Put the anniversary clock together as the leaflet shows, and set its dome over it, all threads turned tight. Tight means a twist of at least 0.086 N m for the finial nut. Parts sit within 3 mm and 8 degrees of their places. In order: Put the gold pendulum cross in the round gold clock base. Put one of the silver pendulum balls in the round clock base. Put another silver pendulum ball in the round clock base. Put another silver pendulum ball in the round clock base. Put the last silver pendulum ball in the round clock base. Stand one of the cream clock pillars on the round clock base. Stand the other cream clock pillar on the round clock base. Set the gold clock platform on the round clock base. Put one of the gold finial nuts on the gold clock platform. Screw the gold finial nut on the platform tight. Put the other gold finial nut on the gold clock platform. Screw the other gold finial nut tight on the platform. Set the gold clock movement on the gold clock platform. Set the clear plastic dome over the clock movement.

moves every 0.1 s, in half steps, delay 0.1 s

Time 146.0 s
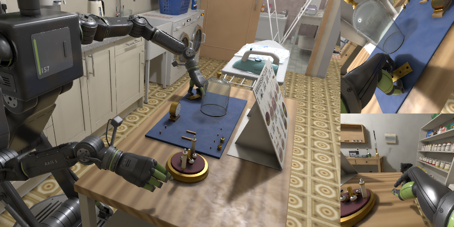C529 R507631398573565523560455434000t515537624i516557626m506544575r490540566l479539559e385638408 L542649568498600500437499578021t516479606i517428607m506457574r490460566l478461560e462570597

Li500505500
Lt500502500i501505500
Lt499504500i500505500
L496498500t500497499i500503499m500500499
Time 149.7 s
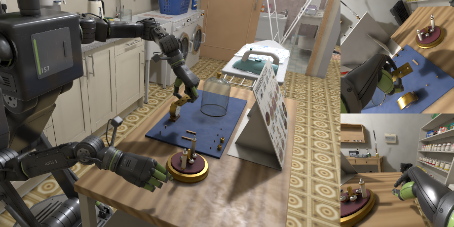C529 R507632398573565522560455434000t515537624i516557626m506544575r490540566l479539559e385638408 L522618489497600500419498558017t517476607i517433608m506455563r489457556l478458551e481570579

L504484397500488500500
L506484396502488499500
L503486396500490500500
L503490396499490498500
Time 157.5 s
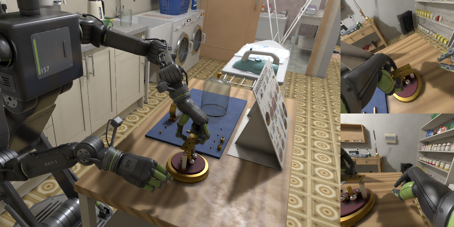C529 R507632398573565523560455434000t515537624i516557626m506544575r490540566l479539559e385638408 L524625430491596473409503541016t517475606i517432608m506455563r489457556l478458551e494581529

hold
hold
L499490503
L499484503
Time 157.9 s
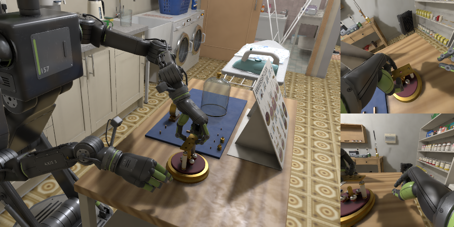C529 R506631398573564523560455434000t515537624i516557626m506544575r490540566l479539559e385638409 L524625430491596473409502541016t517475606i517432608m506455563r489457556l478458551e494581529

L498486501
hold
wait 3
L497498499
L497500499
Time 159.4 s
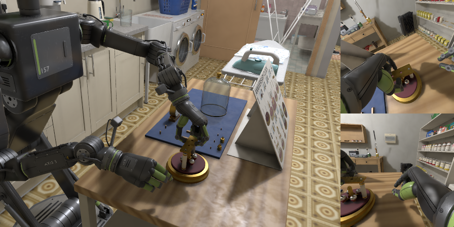C529 R507632398573565523560455434000t515537624i516557626m506544575r490540566l479539559e385638408 L524627429492596472408504540016t516475607i517433608m506455563r489457556l478458551e494583529

L497506502
hold
L498506501
hold
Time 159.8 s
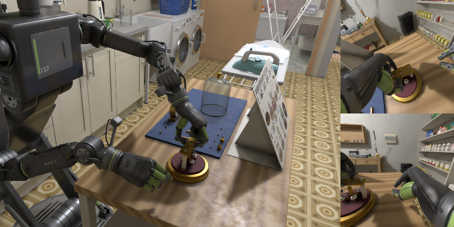C529 R506631398573564523560455434000t515537624i516557626m506544575r490540566l479539559e385638408 L524628429492596472408504540016t516475607i517433608m506455563r489457556l478458551e494584529

hold
Lt500495498i501506498
L498500501t499500500i500501500
Lt500502500i500498500
Lt499505500i499496500
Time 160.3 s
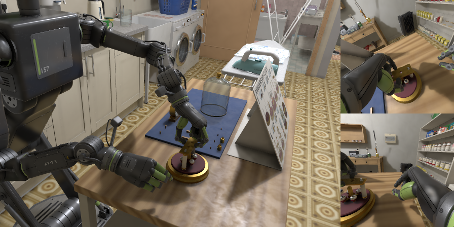C529 R507632398573564523560455434000t515537624i516557626m506544575r490540566l479539559e385638408 L524628429492596472408504540017t516475607i517433608m506455563r489457556l478458551e494584529

Lt499506500i499493499m500501503r500501502l500501501
Lt500504500m500501506r500500504l501502505
Lt501501499m500502508r500501504l500501503
Lt501499499m500501507r501503504l501502505
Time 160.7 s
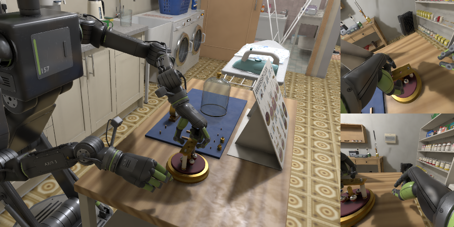C529 R507632398573564523560455434000t515537624i516557626m506544575r490540566l479539559e385638408 L524628429492596472408504540025t516481607i516426607m506456567r490457559l478459554e494584529

L498492501m500500505r501503504l501501504
L498482501t500499500i500501500r500500503
L498474501m500500502r500499504
L498474501r500500502l500500502
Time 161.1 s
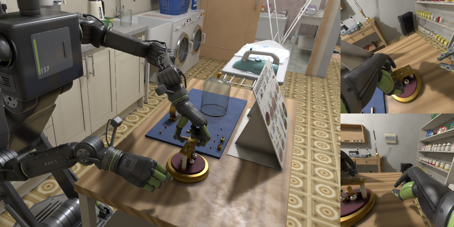C529 R507632398573564523560455434000t515537624i516557626m506544575r490540566l479539559e385638408 L524626429492596472409504540024t516480606i516426607m506456573r490459563l479461558e494583529

L498482501r500500502
L498490501r500501501
L498496501
hold
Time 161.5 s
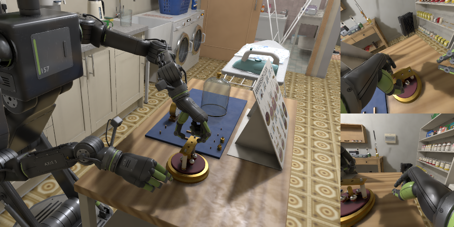C529 R507632398573564523560455434000t515537624i516557626m506544575r490540566l479539559e385638408 L524623429492596472408504540023t516480606i517427607m506457574r490460566l478461560e494582529

hold
Lt500501501i500499502
Lt501505508i500492510m499499511
Lt502515516i501480517m499485535
Lt500526516i505473514m499463547
Lt499526509i507478506m501442538
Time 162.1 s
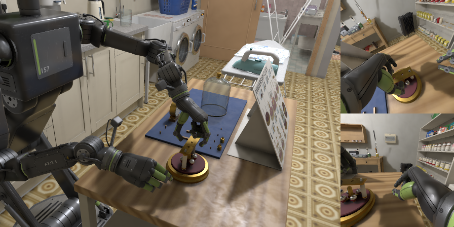C529 R507632398573564523560455434000t515537624i516557626m506544575r490540566l479539559e385638408 L524623429492596472408504540042t518489618i516412622m505452597r490460566l478461560e494582529

Li504491501m501450518
Lt498508499i503495500m501472503
Lt499503499m501489499
hold
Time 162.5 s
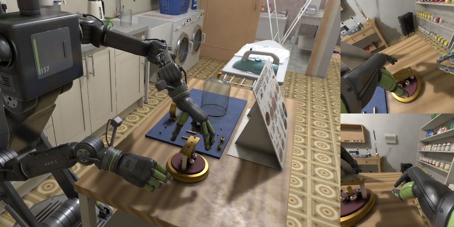C529 R507632398573564523560455434000t515537624i516557626m506544575r490540566l479539559e385638408 L524623429492596472408504540096t516511623i523395624m506397625r490460566l478461560e494582529

hold
R509498507503494501500 L503492512501496502500t500488501i501512500m500513500
R519498512504488502500 L509486523503490501500t500484501m500513500
R523496515504484502500 L516480530504486500500t500485501i500511500m500512500
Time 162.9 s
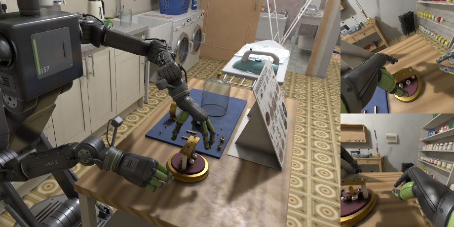C529 R508632399572564526562456436000t515537624i516557626m506544575r490540566l479539559e385637407 L524622431492596472408503538089t515506624i524402626m507401625r490460566l478461560e494582530

R523496515505484504500 L519480535505484501500t500488500i500511500m500512500e504480511
R521494511506484503500 L522482541505480501500t500486500i500513500m500512500
R519494509505482501500 L524484544505476501500t500486500i500512500m500512500
R518494510504482502500 L526488540506476503500t500488500i500512500m500512500
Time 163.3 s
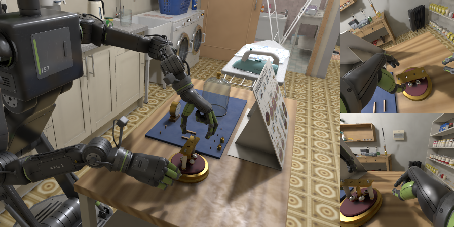C529 R513631402567565537571460442000t515537624i516557626m506544575r490540566l479539559e390633399 L529619439495597475403501525056t515488624i524418625m507416625r490460566l478461560e495578533

R517494509505484504500 L527492538508476502500t500491500i500512500m500512500
R517494509506484503500 L526496536508474502500t500491500i500511500m500512500
R517494509506482503500 L527498533508476502500t500497500i500502500m500502500l500500499
R515494510506482503500 L526500531508476502500t500499500i500503500m500504500
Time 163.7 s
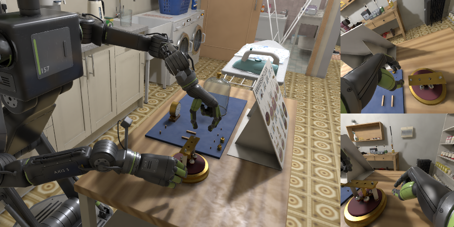C529 R517631404560565547579464450000t515537624i516557626m506544575r490540566l479539559e394627391 L536618447497598480400498506031t515476625i524431625m507430625r490460566l478461560e495577534

R515494510504484502500 L525502530507476500500t500497499i500503499
R516496511505484504500 L526504529507476500500t501489497i499507498m500507498r500499498l501500498e502490487
R515494510506482503500e528462472 L529506529506476503500t500497500i500502500m500501500r500499500l501500500
R513494511506482503500e528464476 L528508528506476503500t500492499i499503500m500503499r500500498l501500499
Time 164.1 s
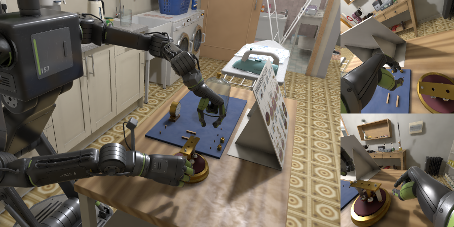C529 R521630406551564557586468460000t515537624i516557626m506544575r490540566l479539559e399620384 L542619453499599485401497488020t516470623i523435624m507434624r490460565l479461558e496575532

R513496511505484504500e530470487 L525512527508476502500t499502501i500498501m500500501r500500501l500500501
R514496512505484504500e531478498 L525514527507476500500t499504501i500498501m500499501l500500501
R513494513505484501500e533484504 L528516528507474500500
R512496516505484501500 L528520528508474502500
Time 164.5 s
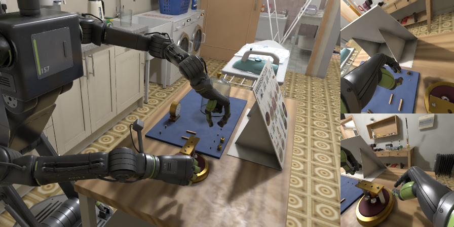C529 R524630409541563566591472470000t515537624i516557626m506544575r490540566l479539559e405613380 L549623459500600490405497470023t515471624i523434625m507434625r490460565l479461559e496575529

R512496516506484503500 L529522525507476500500
R512496516506482503500 L529528525505476501500
R510500517505482504500 L527532526506476503500
R509502520504484502500 L522536522507480500500
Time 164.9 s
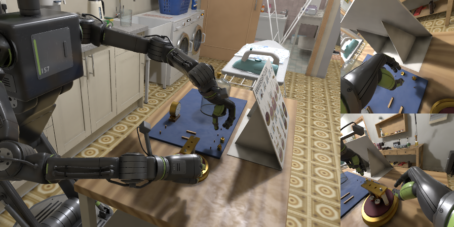C529 R526630412531560573595475480000t515537624i516557626m506544575r490540566l479539559e412611383 L555629465499600495412497452026t514474624i523433626m507433626r490460566l479461559e495576523

R508502521505484501500 L515536517506482499500
R507506519506484503500 L509532511503488501500
R505510520505484504500 L501524506503492501500
R504514519505482504500 L497512502
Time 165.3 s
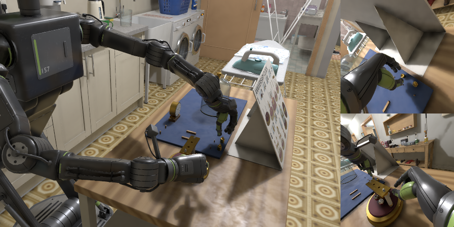C529 R528631416520558579597478491000t515537624i516557626m506544575r490540566l479539559e419610388 L559637468498600499418498442026t514474624i523433626m507433626r490460566l479461559e493579517

R501518518504482502500
R500524512504488502500 L498496501
R499526505503492501500
R497516502
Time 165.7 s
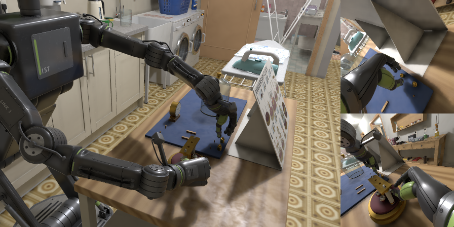C529 R529636419510556583598480501000t515537624i516557626m506544575r490540566l479539559e427606394 L559638468499600500419499441026t514474624i523433626m507433626r490460566l479461559e493580515

hold
R496498500
hold
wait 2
R495496503
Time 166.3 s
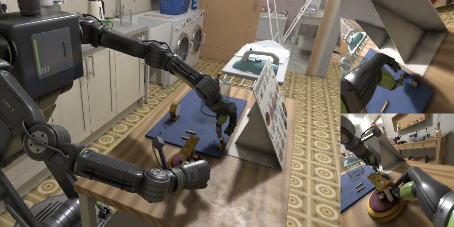C529 R529638420509555583598480503000t515537624i516557626m506544575r490540566l479539559e429605396 L559638468499600500419499441026t514474624i523433626m507433626r490460566l479461559e493580515

hold
hold
R497496502
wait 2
L497500502
L498504504
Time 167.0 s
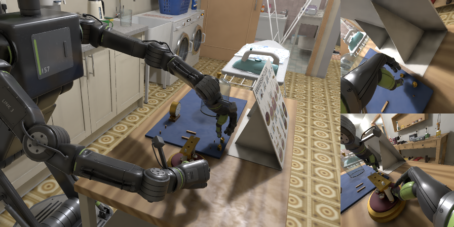C529 R528638420509555583598480503000t515537624i516557626m506544575r490540566l479539559e428605396 L559638468499600500419499441026t514474624i523433626m507433626r490460566l479461559e493580515

L499508505497500499500
L499508505
L498508504
L498510504
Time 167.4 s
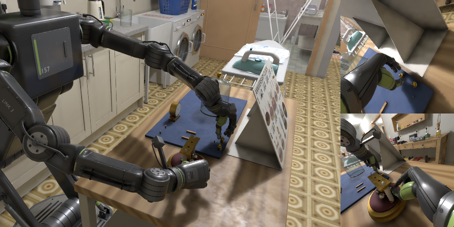C529 R528638420509555583598480503000t515537624i516557626m506544575r490540566l479539559e428605396 L559640469499600499419498441026t514474624i523433626m507433626r490460566l479461559e493581516

L498510501
L498508501
L497508502
L497508502
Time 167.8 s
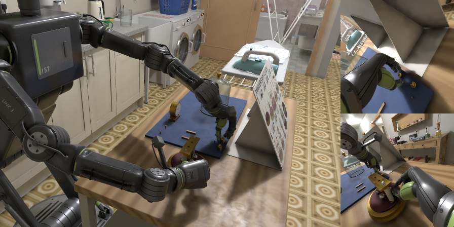C529 R528638420509555583598480503000t515537624i516557626m506544575r490540566l479539559e428605396 L559642469499600499419498441026t514474624i523433626m507433626r490460566l479461559e492582516

L498508501
L497508499
L496508500
L497508502
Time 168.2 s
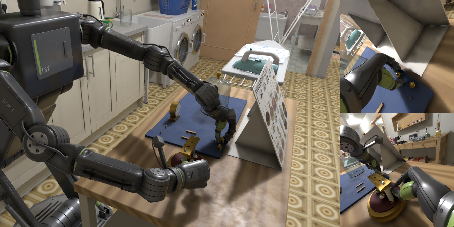C529 R528638420509555583598480503000t515537624i516557626m506544575r490540566l479539559e428605396 L559645469499600499419498441026t514474624i523433626m507433626r490460566l479461559e492583515

L497508502
L496496500m500499500
hold
hold
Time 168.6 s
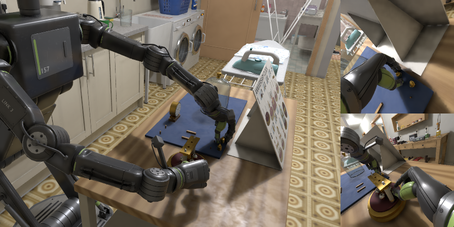C529 R528638420509555583598480502000t515537624i516557626m506544575r490540566l479539559e428605396 L559645469499600499419498441026t514474624i523433626m507433625r490460566l479461559e492584515

hold
hold
hold
Lt501494500i500506500m500505500
hold
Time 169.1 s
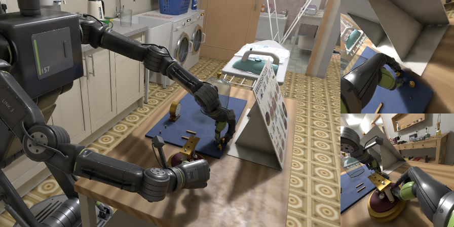C529 R528638420509555583598480503000t515537624i516557626m506544575r490540566l479539559e428605396 L559645469499600499419498441026t514474625i523433626m507433625r490460566l479461559e492584515

Li500507500m500505500
Lt500495500i500507500m500505500
Lt500496500i500507500m500505500
Lt500495500i500507499m500505500
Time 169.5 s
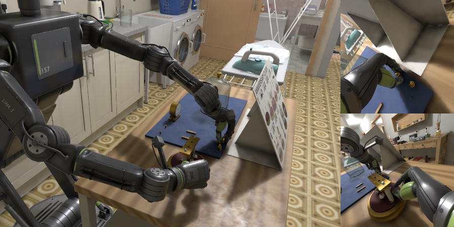C529 R528638420509555583598480503000t515537624i516557626m506544575r490540566l479539559e428605396 L559645469499600499419498441012t515467625i524441626m507439626r490460566l479461559e492584515

L498498501t500499499i500506499m500501499
Lt500493497i499504498m500503498
Lt501486495i499505498m499506497r500500497l500500498
L497498502
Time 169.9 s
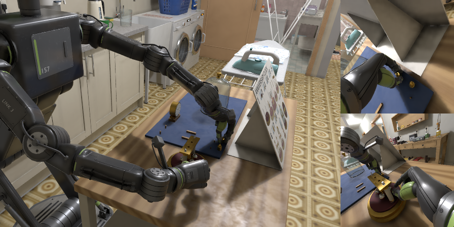C529 R528638420509555583598480503000t515537624i516557626m506544575r490540566l479539559e428605396 L559645469499600499419498441008t515466624i524446626m507441625r490460566l479461559e492584515

Ll501500497
Lt501490497r500500497
Lm500507497l501499498
Lr500500497l500500498
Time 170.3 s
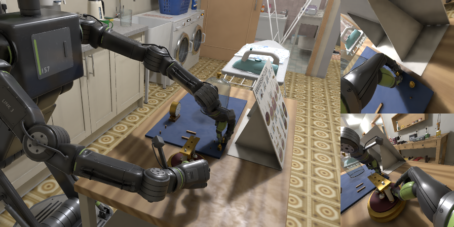C529 R528638420509555583598480503000t515537624i516557626m506544575r490540566l479539559e428605396 L559645469499600499419498441006t516464624i524446625m506441625r491460562l479461556e492584515

hold
L497488502r499500497l500500498
R496500500 L496468500
R496502500 L490444494t500489497i498505498r500499497l500499498
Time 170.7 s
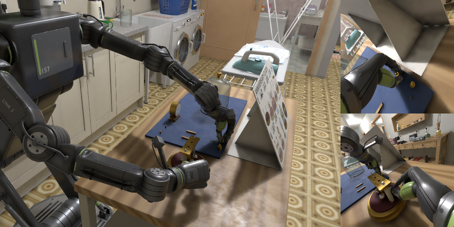C529 R528638420509555583598480503000t515537624i516557626m506544575r490540566l479539559e428605396 L559644469499600499419498441006t516464624i524446625m506441625r490460559l479460554e492584516

R496502500 L477424481500496500500r500499498l500499498
R496502500 L462414467500490500500t500488496m500508497
R496502500 L449416453500488500500t500487496r500499499l500499499
R496502500 L441426447500486500500t501486495i499506498m500509496l500499499
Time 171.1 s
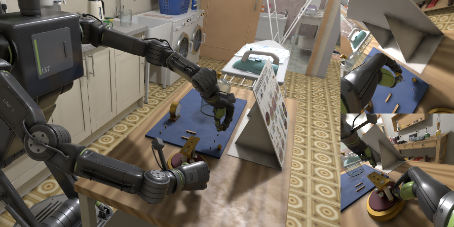C529 R528639420509555583598480502000t516537624i516557626m506544575r490540566l479539559e429605396 L554628464499600499422498438006t515464624i523446625m506441625r490459557l478459552e493578515

R496504500t499500500 L434434439500486500500t501485494r500498499e490466443
R496504500 L430442437501486502500
Rt497499500 L429450435501488502500i498506497m499510495e479466433
Rt496499500 L433468438500490500500t500486495e478464439
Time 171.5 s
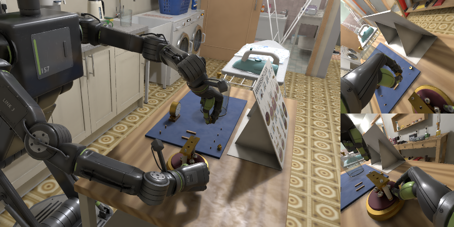C529 R528640419510555583598479502000t518538624i516557626m506544575r490540566l479539559e429605396 L539614450499600499429498430005t516464624i524446625m506441626r490457556l478458551e491571505

Rt495499500 L441494447500492500500e477478446
L456520461500494500500e479498457
Rt494498500 L478538483t500487496i499505498m500508496e488508479
L494536497t500491497i500504499m501507497e496506489
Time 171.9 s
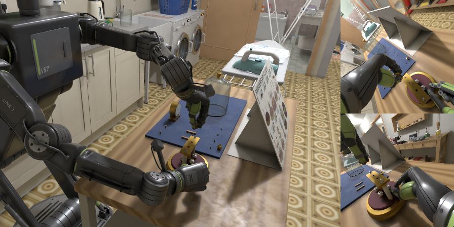C529 R528640419509555583598479503000t518538624i516557626m506544575r490540566l479539559e429605397 L528615439500600499433499426005t516464624i523446625m505441625r490457556l478458551e487567494

Rt494498500 L499520503
Rt493498500 Lt500489497i499504499m500507497
hold
Rt493498500 Lt500488496
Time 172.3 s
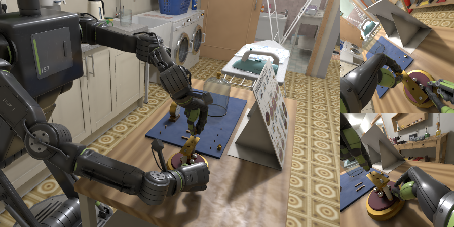C529 R528640419509555583598479503000t517538624i516557626m506544575r490540566l479539559e429605397 L528619439499600499433499426006t515465624i524446625m506441625r490457556l478458551e486567493

R496506500t492498501
R496510500
R497514502
R497516502t491497500
